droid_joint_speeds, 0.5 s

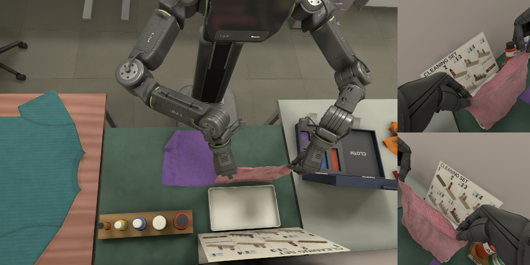R joints 71 36 -67 97 54 -67 54, 602 -76 1050, 0 24 -97, 99 15 4, 0, tips 12 34 106, 20 43 106, 5 45 107, -8 36 47, -18 35 42. L joints 62 39 -52 98 56 -71 41, 603 131 1054, 0 -24 -97, -98 19 -4, 0, tips 13 -36 105, 22 -41 105, 3 -38 106, -9 -36 47, -18 -35 43. Torso joints 772. Base. Camera 766 -261 1814, -36 11 -93, 6 99 9

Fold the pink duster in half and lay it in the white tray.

[-0.07, -0.10, -0.03, -0.27, -0.04, 0.17, -0.13, 0.99, 0.000, 0.000, 0.000, 0.000, 0.000, 0.000, 0.000, 0.000, 0.000, 0.000, 0.000, 0.000, 0.000, 0.000, 0.000, -0.04, -0.11, -0.04, -0.27, -0.04, 0.16, -0.14, 1.00, 0.000, 0.000, 0.000, 0.000, 0.000, 0.000, 0.000, 0.000, 0.000, 0.000, 0.000, 0.000, 0.000, 0.000, 0.000, 0.000, 0.000, 0.000, 0.000]
